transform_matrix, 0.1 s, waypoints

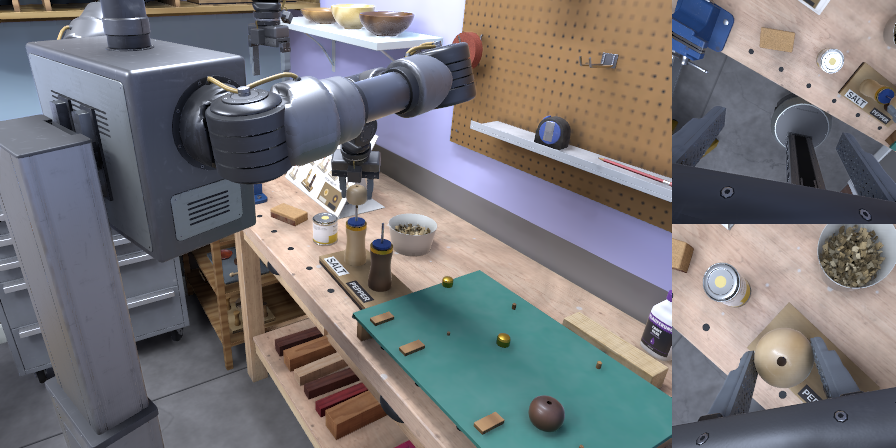R 558 -19 220, 30 22 -93, 58 -81 0, 53. L 554 290 468, 0 0 -100, 0 -100 0, 110. Base. Camera -319 -783 725, 65 61 -45, 69 -72 1
right matrix: 0.755 0.580 0.305 0.558 0.538 -0.814 0.218 -0.019 0.375 -0.001 -0.927 0.220; gripper: 0.053
left matrix: 1.000 0.000 0.000 0.554 0.000 -1.000 -0.001 0.290 0.000 0.001 -1.000 0.468; gripper: 0.110
base: 0.000 0.000 0.000

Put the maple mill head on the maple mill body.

right matrix: 0.757 0.576 0.307 0.558 0.534 -0.817 0.216 -0.019 0.375 0.000 -0.927 0.205; gripper: 0.043
left matrix: 1.000 0.000 0.000 0.555 0.000 -1.000 0.000 0.290 0.000 0.000 -1.000 0.468
